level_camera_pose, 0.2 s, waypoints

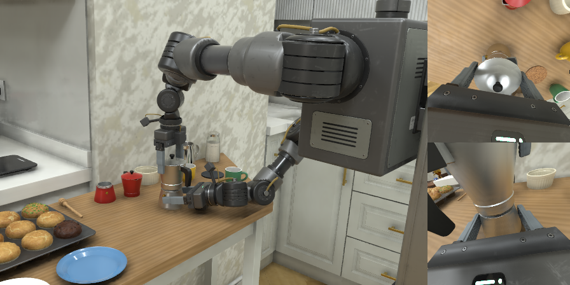R -111 488 1218, -93 18 32, 32 -1 95, 78. L -120 392 1222, 1 100 0, 47 0 88, 88. Base. Camera 522, 1 25 97, 100 -4 0
R472622555407518532532499595078 L470598556501600500547500588088 B500500500

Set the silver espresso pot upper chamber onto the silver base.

R472622554407519531532501595068 L470598556501600500564500577078
